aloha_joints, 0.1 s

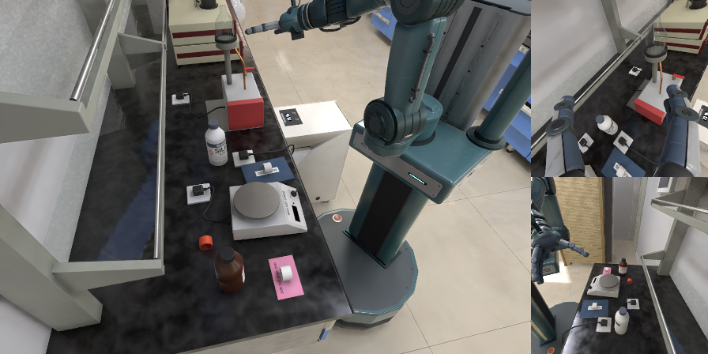R joints -8 112 -2 122 94 29 -4, 211 -407 425, 29 -86 -41, -95 -22 -23, 106, tips 0 -63 122, 10 62 123, -10 62 123. Torso joints 673. Camera 760 265 765, -43 -52 -73, -77 63 1
[-0.145, 1.948, -0.036, 2.135, 1.640, 0.508, -0.077, 1.00, 0.000, -0.063, 0.122, 0.010, 0.062, 0.123, -0.010, 0.062, 0.123, 0.673]

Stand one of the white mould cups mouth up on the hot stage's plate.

[-0.135, 1.937, -0.052, 2.130, 1.604, 0.507, -0.036, 1.00, 0.000, -0.063, 0.122, 0.010, 0.062, 0.123, -0.010, 0.062, 0.123, 0.648]
